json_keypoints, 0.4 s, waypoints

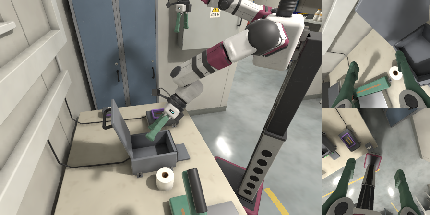R 526 39 491, 0 0 -100, 0 -100 0, 100. L 315 648 268, 37 62 -69, 48 -76 -44, 94. Camera 33 1034 700, 44 -70 -57, -84 -54 0
{"right": {"points": [525.6, 39.3, 611.4, 525.6, 99.2, 491.4, 525.5, -20.8, 491.4]}, "left": {"points": [271.1, 573.6, 350.9, 342.4, 604.9, 243.2, 288.1, 692.0, 293.1]}}

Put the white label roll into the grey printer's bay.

{"right": {"points": [525.4, 39.5, 611.0, 525.4, 99.5, 491.0, 525.4, -20.5, 491.0]}, "left": {"points": [198.0, 570.2, 279.1, 283.2, 599.6, 181.5, 196.8, 672.9, 194.8]}}
